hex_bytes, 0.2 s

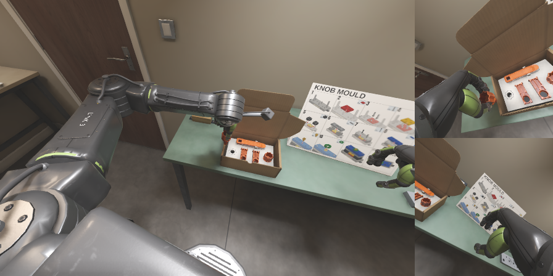R 451 366 205, 5 98 18, 27 -19 95, 44, tips 15 17 125, 24 76 126, 7 76 126, -10 41 66, -21 39 59. L 76 428 408, 0 100 0, -7 0 -100, 23, tips 16 -26 124, 24 -62 126, 6 -66 125, -10 -43 56, -22 -42 51. Base. Head 24 48. Camera 1425, 0 74 67, 100 0 0

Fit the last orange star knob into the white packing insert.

7F58038058008008008A9800800800800800800800800800800800800800800800956752904800800800EC7800800800800800800800800800800800800800800800800800800800800
